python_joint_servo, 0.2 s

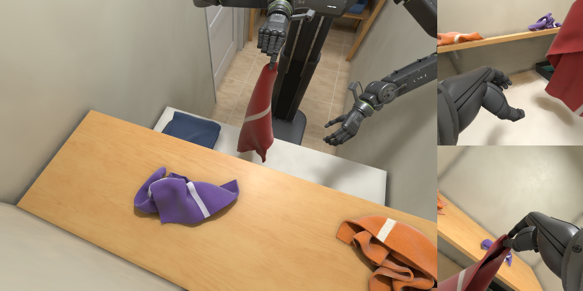R joints 91 35 -77 114 21 -78 75, 610 -60 607, 66 5 -75, 74 6 66, 0, tips 13 37 104, 13 49 107, 5 38 53, -8 36 47, -18 35 42. L joints 50 62 -74 109 26 -24 88, 552 174 312, 21 -58 -79, -98 -6 -21, 57, tips 13 -4 104, 17 -74 105, 3 -74 106, -11 -75 102, -23 -76 91. Torso joints 941. Base. Camera 1051 -2 1009, -40 -22 -89, -37 93 -6
right.servo_j([1.583, 0.608, -1.338, 1.983, 0.359, -1.360, 1.301])
right.gripper.move(0.000)
right.move_thumb(0.013, 0.037, 0.104)
right.move_index(0.013, 0.049, 0.107)
right.move_middle(0.005, 0.038, 0.053)
right.move_ring(-0.008, 0.036, 0.047)
right.move_little(-0.018, 0.035, 0.042)
left.servo_j([0.879, 1.077, -1.292, 1.897, 0.462, -0.421, 1.535])
left.gripper.move(0.057)
left.move_thumb(0.013, -0.004, 0.104)
left.move_index(0.017, -0.074, 0.105)
left.move_middle(0.003, -0.074, 0.106)
left.move_ring(-0.011, -0.075, 0.102)
left.move_little(-0.023, -0.076, 0.091)
torso.move(0.941)
base.move(0.000, 0.000, 0.000)

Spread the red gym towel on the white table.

right.servo_j([1.528, 0.585, -1.364, 2.008, 0.296, -1.378, 1.343])
right.move_thumb(0.020, 0.076, 0.076)
right.move_index(0.024, 0.005, 0.075)
right.move_middle(0.005, 0.037, 0.053)
right.move_little(-0.018, 0.034, 0.043)
left.servo_j([0.878, 1.077, -1.291, 1.897, 0.460, -0.421, 1.535])
left.move_little(-0.023, -0.076, 0.092)
